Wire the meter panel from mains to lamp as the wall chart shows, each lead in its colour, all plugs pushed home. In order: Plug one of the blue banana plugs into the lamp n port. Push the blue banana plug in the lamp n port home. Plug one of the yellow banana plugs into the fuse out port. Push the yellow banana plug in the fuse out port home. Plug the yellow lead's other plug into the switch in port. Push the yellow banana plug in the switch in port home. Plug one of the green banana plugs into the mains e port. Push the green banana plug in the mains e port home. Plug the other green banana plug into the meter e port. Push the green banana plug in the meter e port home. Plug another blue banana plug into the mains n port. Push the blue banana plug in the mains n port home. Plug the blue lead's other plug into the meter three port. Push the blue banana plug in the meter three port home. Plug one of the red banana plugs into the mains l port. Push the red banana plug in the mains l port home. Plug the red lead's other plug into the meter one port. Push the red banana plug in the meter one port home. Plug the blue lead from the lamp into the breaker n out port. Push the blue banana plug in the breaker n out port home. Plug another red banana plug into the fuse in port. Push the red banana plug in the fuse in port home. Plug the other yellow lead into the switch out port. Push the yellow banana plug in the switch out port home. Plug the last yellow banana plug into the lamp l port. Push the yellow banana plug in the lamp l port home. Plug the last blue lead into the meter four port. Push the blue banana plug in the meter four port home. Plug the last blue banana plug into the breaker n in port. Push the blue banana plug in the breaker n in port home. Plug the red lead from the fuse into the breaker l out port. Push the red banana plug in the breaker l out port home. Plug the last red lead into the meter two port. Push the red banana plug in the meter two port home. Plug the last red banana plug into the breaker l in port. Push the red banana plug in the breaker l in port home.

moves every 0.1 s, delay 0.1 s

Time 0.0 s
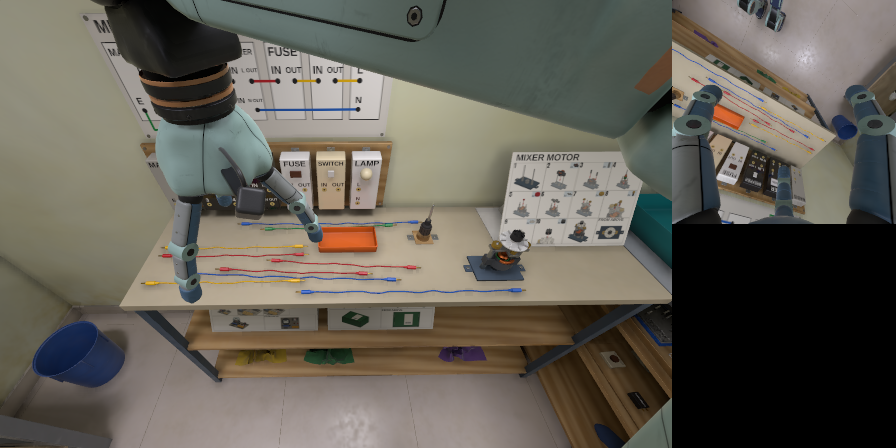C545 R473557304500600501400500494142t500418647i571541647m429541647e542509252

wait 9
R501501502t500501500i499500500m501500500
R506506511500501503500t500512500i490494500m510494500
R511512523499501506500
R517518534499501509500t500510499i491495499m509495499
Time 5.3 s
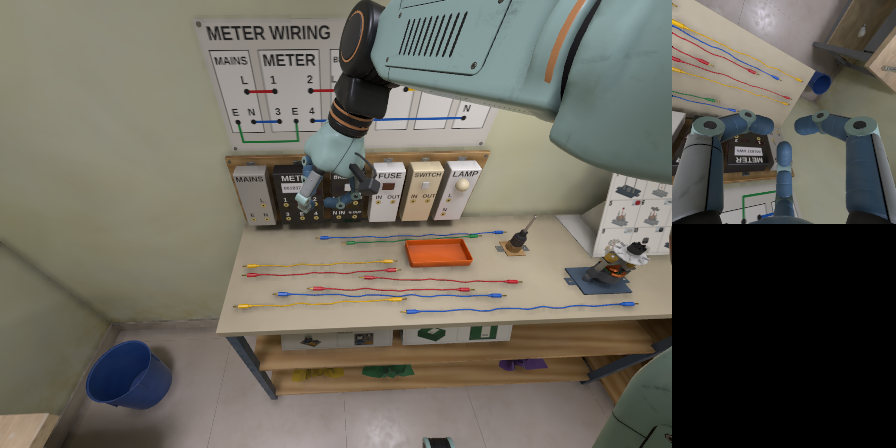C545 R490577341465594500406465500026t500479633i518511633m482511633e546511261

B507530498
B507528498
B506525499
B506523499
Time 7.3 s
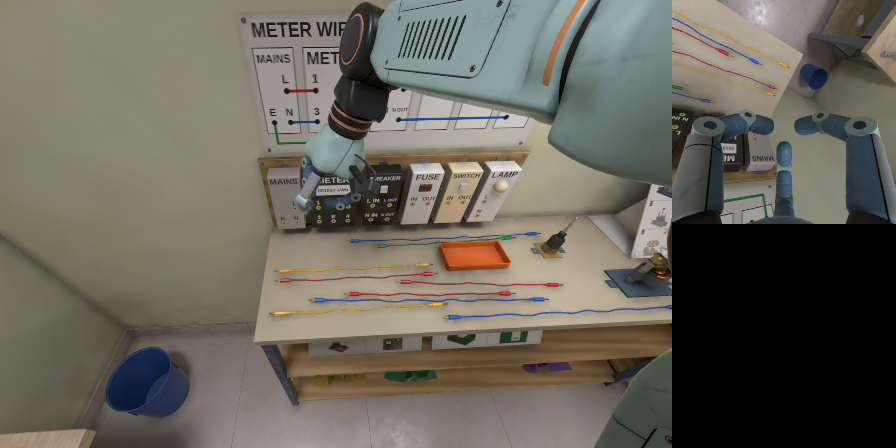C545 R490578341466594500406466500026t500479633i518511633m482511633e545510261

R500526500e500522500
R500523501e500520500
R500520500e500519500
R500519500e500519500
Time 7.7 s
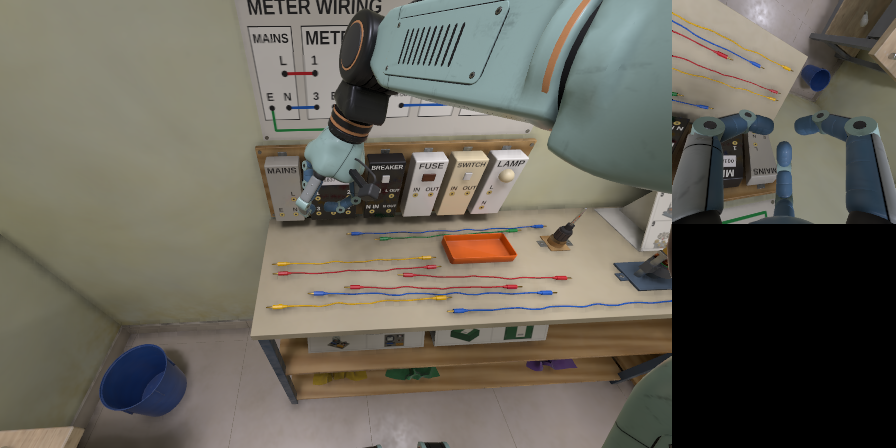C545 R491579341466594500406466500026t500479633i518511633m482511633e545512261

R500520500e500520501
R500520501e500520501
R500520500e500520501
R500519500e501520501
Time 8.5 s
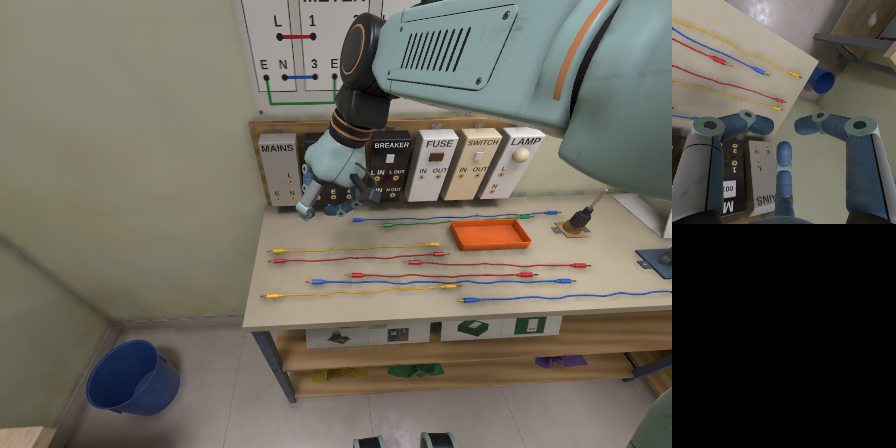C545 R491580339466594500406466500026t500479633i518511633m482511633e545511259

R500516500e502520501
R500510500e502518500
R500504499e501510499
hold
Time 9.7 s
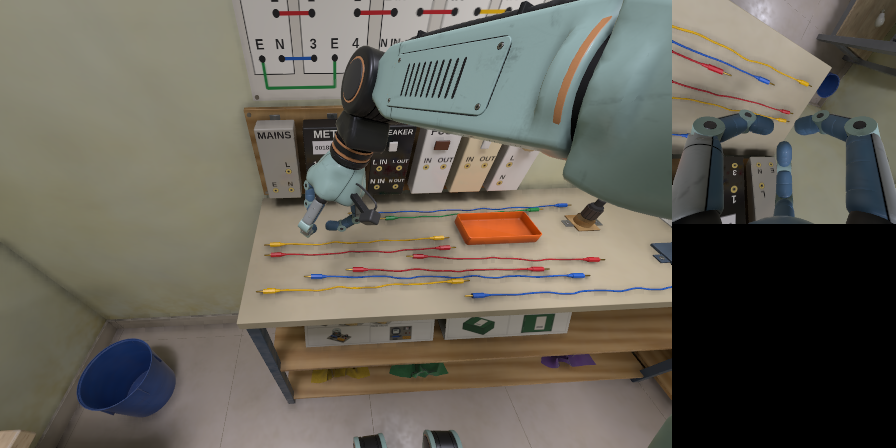C545 R491592336465594500406465500026t500479633i518511633m482511633e546512259

R501545500
R502544500
R502543500
R501534500
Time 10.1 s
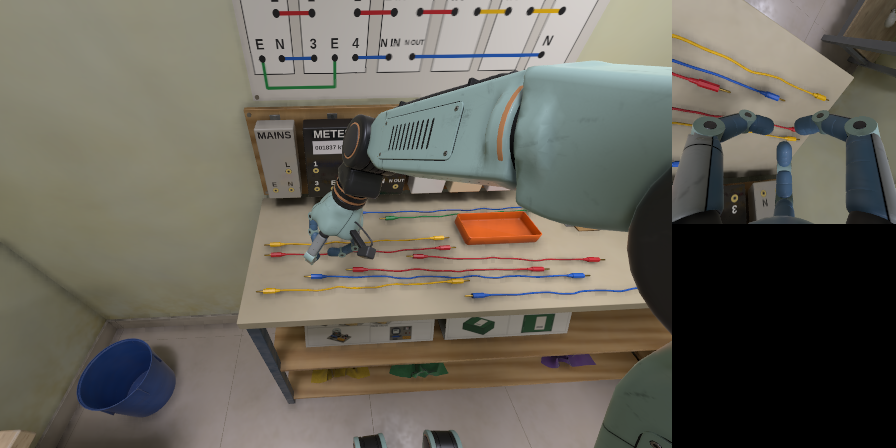C545 R492611337465594499406465500026t500479633i518511633m482511633e543514265

R501523500
R501512500
hold
hold
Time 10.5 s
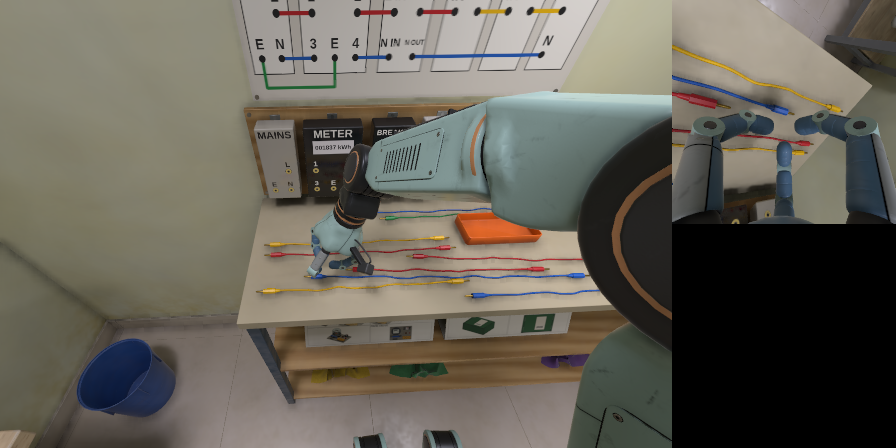C545 R492617337465594500406465500026t500479633i518511633m482511633e543516267

hold
Rt500510506
Rt500514501
Rt500520491
Rt500522487
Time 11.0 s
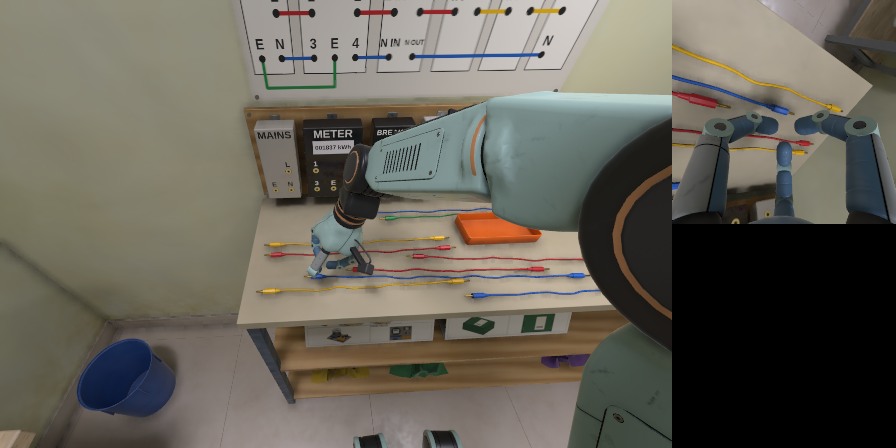C545 R492617337466594500406466500021t500487637i518511633m482511633e543516267

Rt500520486
Rt500518484
Rt500516482
Rt500514482
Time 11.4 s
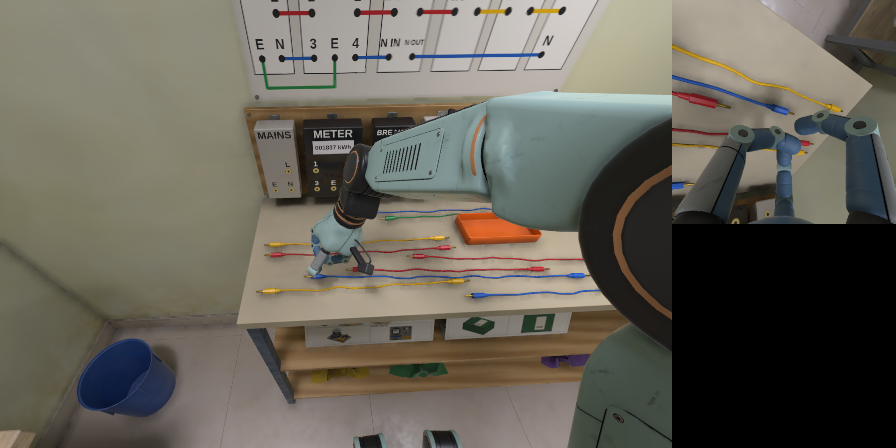C545 R492617337466594500406466500021t500513619i518511633m482511633e543516267

Rt500509488
Rt500505494
hold
Rt500501500
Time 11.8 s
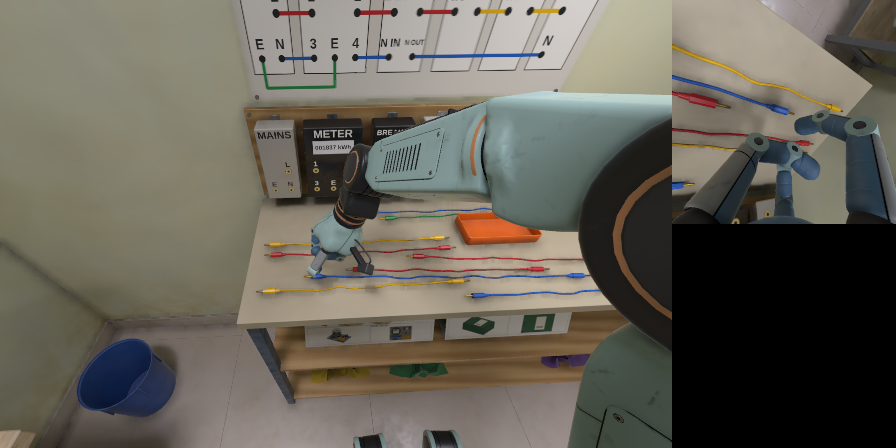C545 R492617337466594500406466500030t500527601i518511633m482511633e543516267

R500502500t500500501
R499509501
R499517501t500500501
R498525501
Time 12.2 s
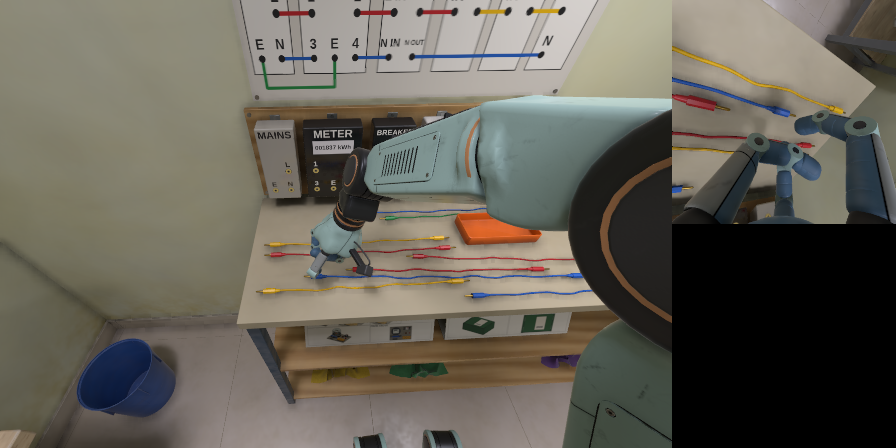C545 R492621337466594500406466500031t500528602i518511633m482511633e542517269

R498529502501500500500
R499525501
R500517500
R500510500
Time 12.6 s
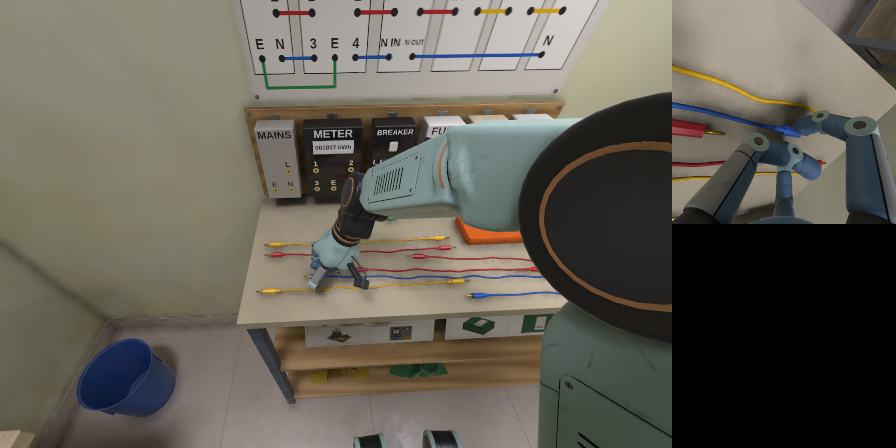C545 R491631337466594500406466500031t500528602i518511633m482511633e540519273

R500506500
R500503500
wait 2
R500500500
R500497500
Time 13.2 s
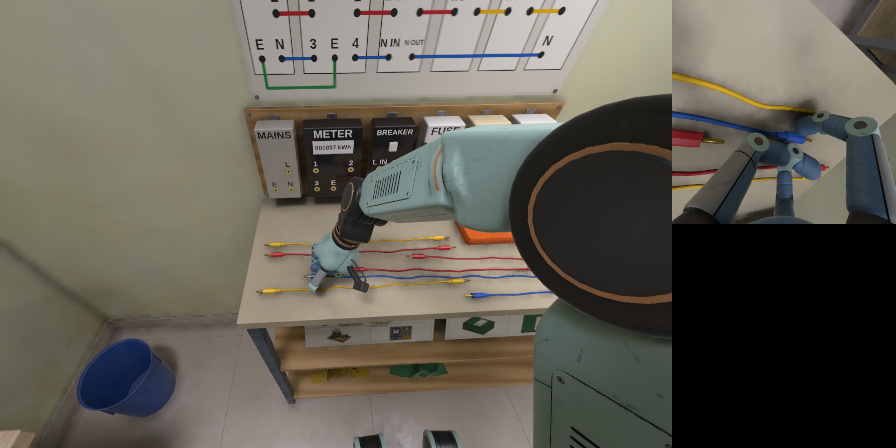C545 R491633338465594501406465500031t500528602i518511632m482511632e540520275

hold
R500498500
hold
hold
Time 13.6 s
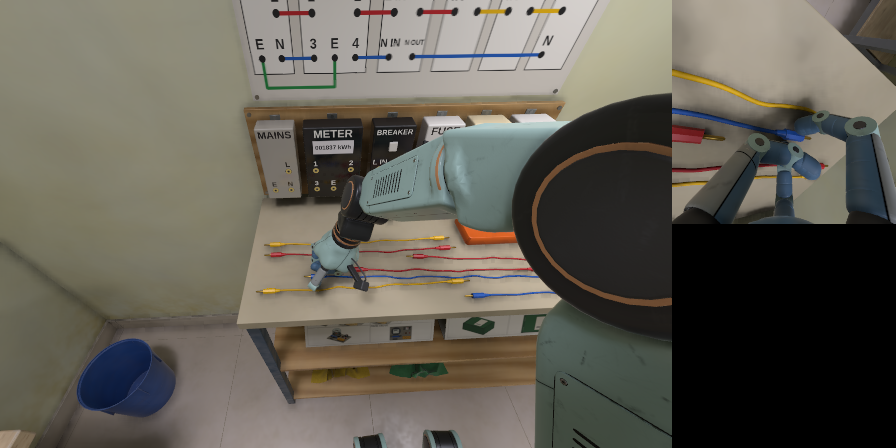C545 R491632338466594500406466500031t500528602i518511632m482511633e540520274

Ri493495502m507495502
hold
Ri487492490m513492490
Ri487493490m513493490
Ri487494489m513494489
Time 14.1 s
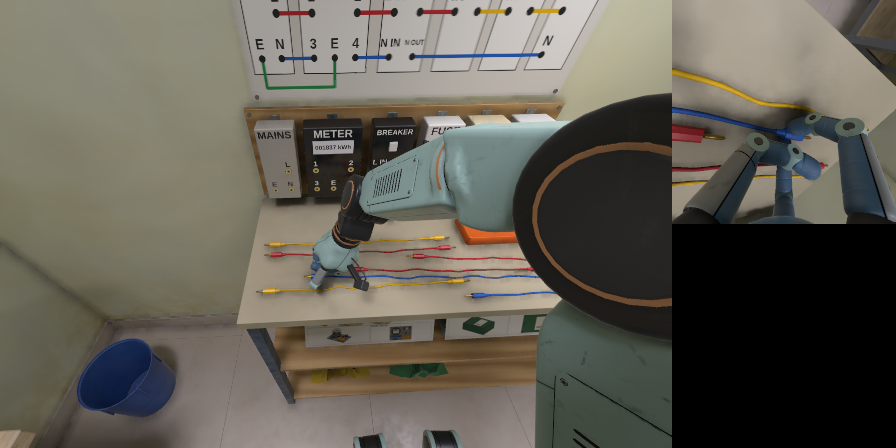C545 R491632338466594500406466500020t500528602i512504631m488504632e540520274

Rt500500499i485498489m515497489
Rt500500498m515499489
Rt500500499i485500490
Rm514500490
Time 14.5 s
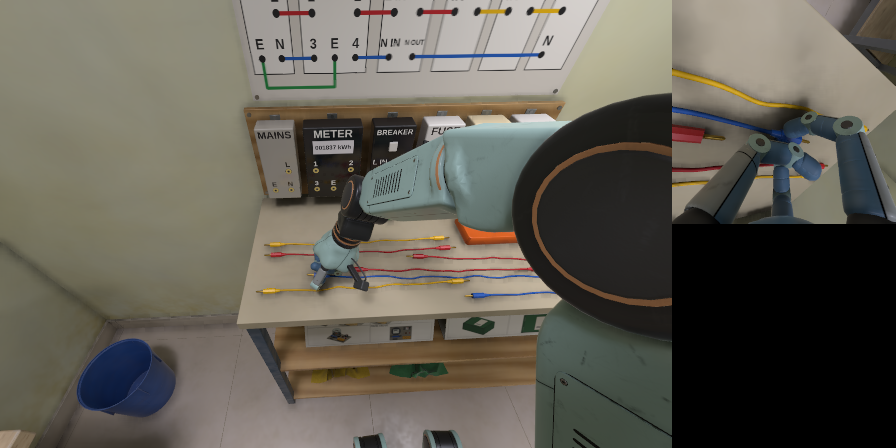C545 R491632338466594500406466500018t500528601i511502630m489502630e540520274

Rt500500501
hold
hold
R499489500
R497478500
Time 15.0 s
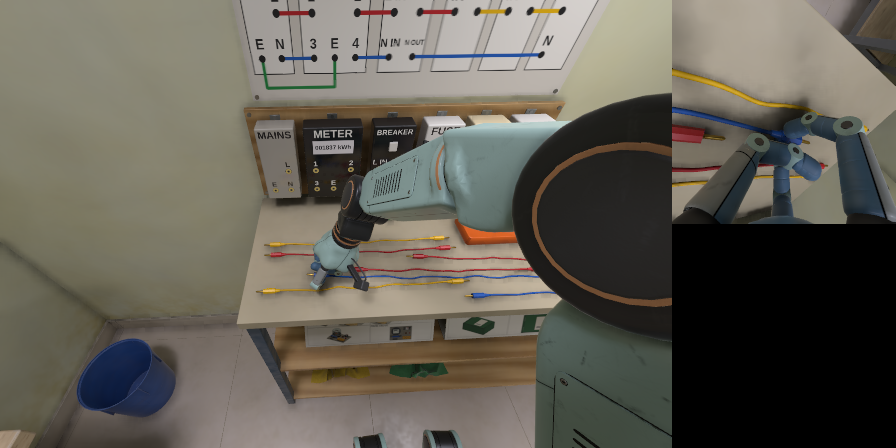C545 R491631337466594500406466500018t500528602i511502630m489502630e540519273

R487473500500502499500
R474471500500505499500
R461479500500508499500
R452488501500511500500
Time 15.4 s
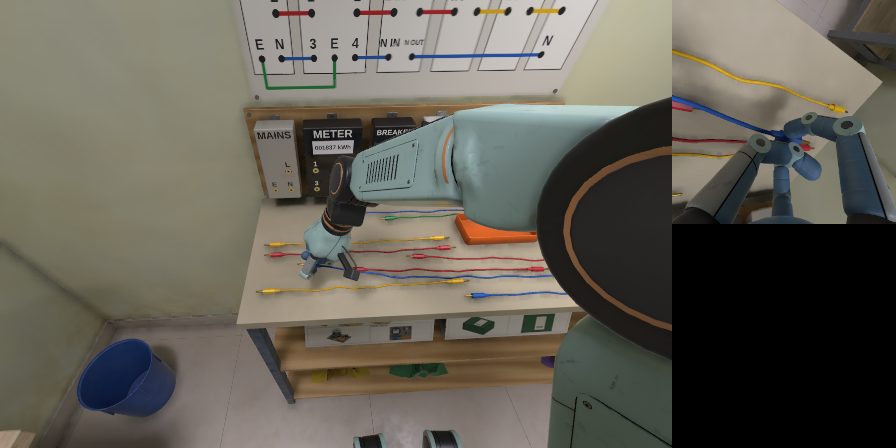C545 R485621338466594502406466503018t500528602i511502630m489502630e540517270

R448493502500512500500
R452493502500513500500
R474494506499515500500
R501495510500516500500
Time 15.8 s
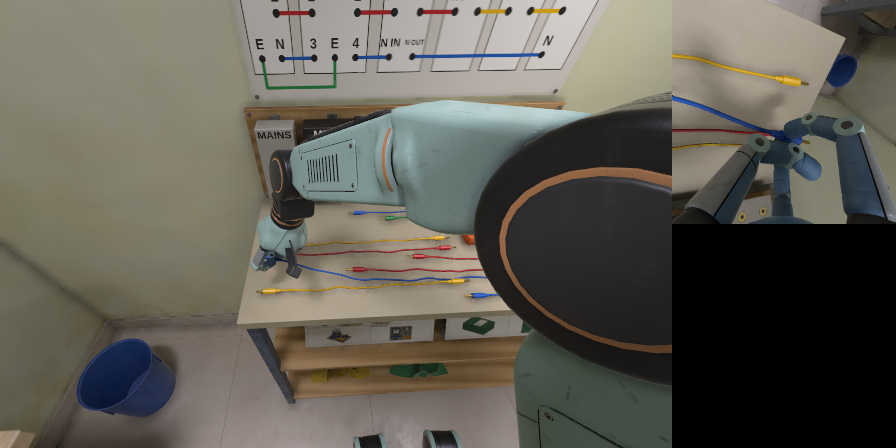C545 R464616338468595508408467520018t500528602i511503630m489502630e532520271

R527497513500515500500
R544499514500513500500
R550500513500511500500
R550500513500511499500
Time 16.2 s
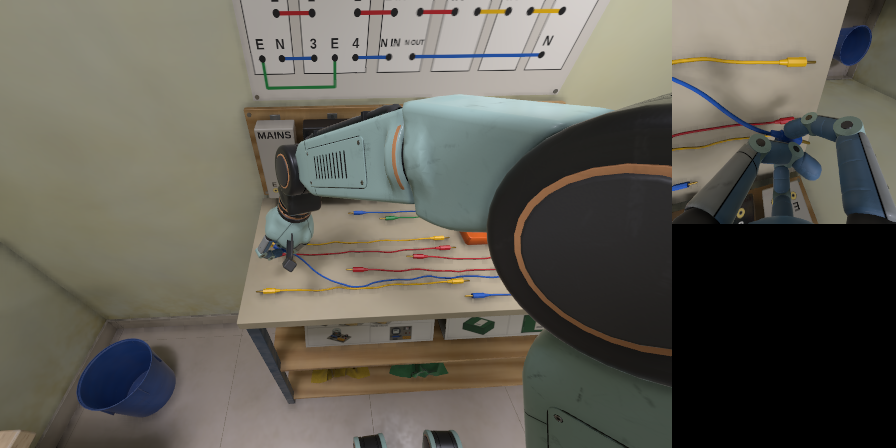C545 R473615344471595514415468541018t500528602i511503630m489503630e535518270

R550500513500511499500
R551501513500511499500
R550501513499511499500
R550500513499511498500
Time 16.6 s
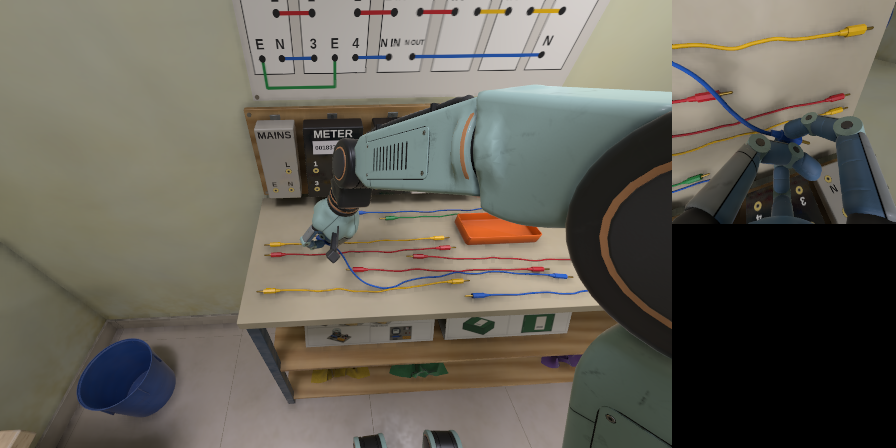C545 R495615350474595518423468555018t500528602i511503630m489503630e542516267

R550500514500511498500
R550500514500511499500
R551501513500511499500
R550501513500511499500
